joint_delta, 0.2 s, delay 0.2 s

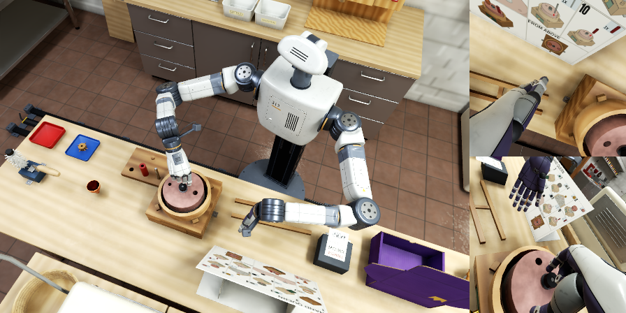R joints 66 50 -45 105 87 -82 -9, 539 -193 1048, 0 0 -100, 56 83 0, 43, tips 15 4 125, 15 80 126, 6 44 74, -10 40 66, -21 39 59. L joints 81 37 -71 95 103 -84 137, 533 34 1038, -16 -89 -42, -8 -42 91, 29, tips 56 -104 74, 27 -144 97, 5 -153 102, -18 -145 97, -39 -123 85. Torso joints 674. Base. Camera 937 243 2134, -46 -26 -85, -55 83 4

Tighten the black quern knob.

R552380488270648344063482t500513500i500492499m500500500r500500499l501500500 L500501500500500500500499t501501501i500500500r500500501l500500500 B500500500
